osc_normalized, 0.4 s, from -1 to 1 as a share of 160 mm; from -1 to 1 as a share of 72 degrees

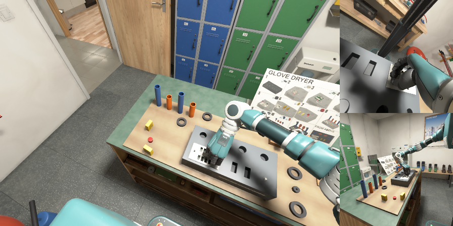R 432 -55 105, 0 -1 -100, -98 18 0, 20, tips 14 29 124, 24 65 126, 6 64 126, -10 40 66, -21 39 59. Base. Camera 124 28 732, 56 25 -79, 40 -92 0

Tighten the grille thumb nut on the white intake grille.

[-0.005, -0.006, 0.001, -0.002, -0.005, -0.669, 0.95, 0.007, 0.069, -0.024, -0.005, -0.039, -0.009, -0.005, -0.040, -0.017, 0.001, 0.001, -0.027, 0.006, 0.003, -0.024, 0.000, 0.000, 0.000]
